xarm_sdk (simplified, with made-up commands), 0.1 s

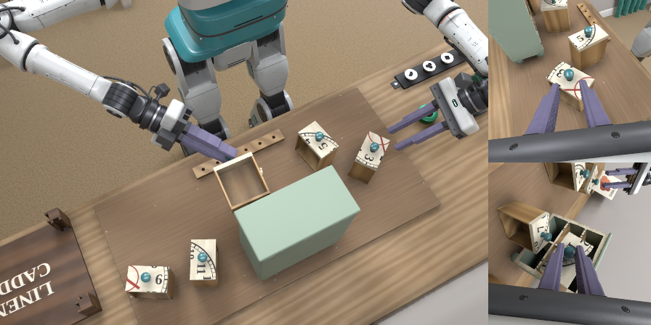R 466 -211 208, 67 64 -39, 15 39 91, 20. L 577 179 155, -16 -72 -67, -98 21 1, 35. Base. Camera 888 -368 1147, -38 18 -91, 44 90 -1
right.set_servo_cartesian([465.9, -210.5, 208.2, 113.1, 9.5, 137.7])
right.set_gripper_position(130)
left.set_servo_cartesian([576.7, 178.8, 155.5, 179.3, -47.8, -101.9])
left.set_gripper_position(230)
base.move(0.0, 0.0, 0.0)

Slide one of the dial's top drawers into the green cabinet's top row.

right.set_servo_cartesian([475.0, -200.7, 206.6, 110.6, 17.5, 139.7])
right.set_gripper_position(0)
left.set_servo_cartesian([576.7, 178.9, 155.5, 179.3, -47.9, -101.9])
base.move(0.1, 0.0, 0.0)
